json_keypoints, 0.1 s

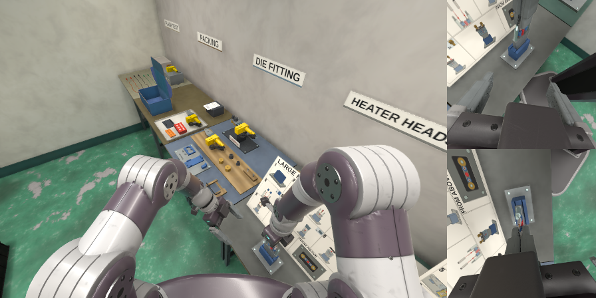R 272 -169 151, 1 0 -100, -58 82 0, 5. L 317 -32 151, -29 -63 -72, -91 42 0, 94. Base. Camera 24 1 828, 73 1 -69, 1 -100 0
{"right": {"points": [271.3, -168.9, 271.0, 279.5, -179.2, 151.1, 264.8, -158.4, 151.0]}, "left": {"points": [351.3, 43.9, 237.4, 264.8, -8.2, 151.1, 368.5, -55.5, 151.0]}, "base": [0.0, 0.0, 0.000]}

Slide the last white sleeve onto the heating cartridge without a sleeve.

{"right": {"points": [271.0, -168.2, 265.3, 279.6, -178.7, 145.3, 264.7, -157.4, 145.2]}, "left": {"points": [351.2, 44.1, 237.4, 264.6, -8.0, 151.1, 368.3, -55.4, 151.0]}, "base": [0.0, 0.1, 0.000]}
